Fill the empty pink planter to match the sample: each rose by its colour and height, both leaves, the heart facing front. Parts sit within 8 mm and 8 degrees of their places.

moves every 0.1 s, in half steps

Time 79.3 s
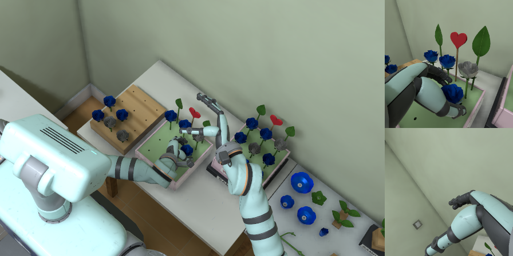C561 R526736388410510542541488590081t513490603i518589604m503590605e578777292 L534851419563573527536503407050t512492605i518429606m503429605e441821392

L497496501
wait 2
L484484495t500502500i500498500m500498500
L468468491502498501500
L452460491
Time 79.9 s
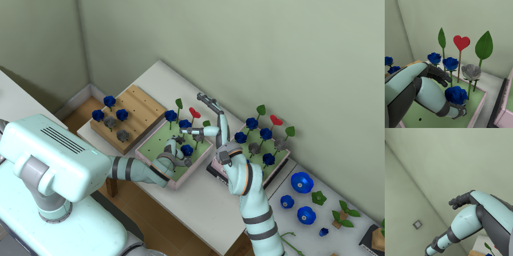C561 R527736388410510542541488590081t513490603i518589604m503590605e578777292 L531848419563573527536503407053t512493605i518428606m503428605e438823391

L436462495
L418472510e429518510
L404486525501500503500e415512523
L399494534e407510509
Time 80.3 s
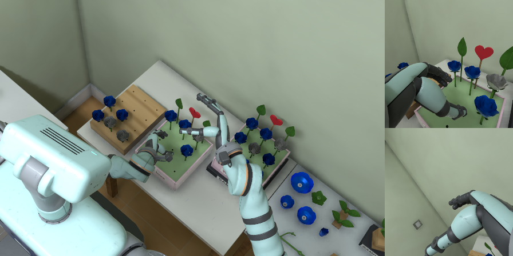C561 R526736388410510542541488590081t513490603i518589604m503590605e578777292 L514842420562573527536504407054t512494605i518427606m503428605e422826392

L399498539498500503500e405510484
L399500539498500503500e407506481
L400500537501500503500e406494499
L400500537501500503500e405482512
